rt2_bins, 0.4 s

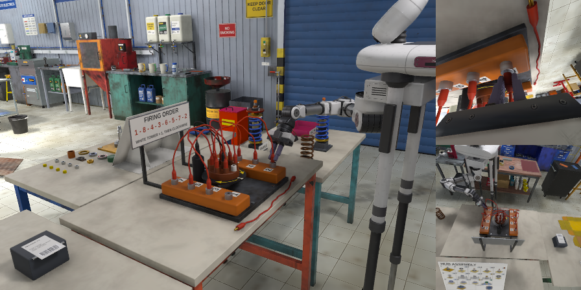R 566 211 110, -2 61 -79, -100 -3 0, 16. Base. Camera -292 1429 662, 67 -68 -31, -72 -69 -4

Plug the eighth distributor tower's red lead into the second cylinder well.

0 128 128 124 129 127 128 255 128 128 128
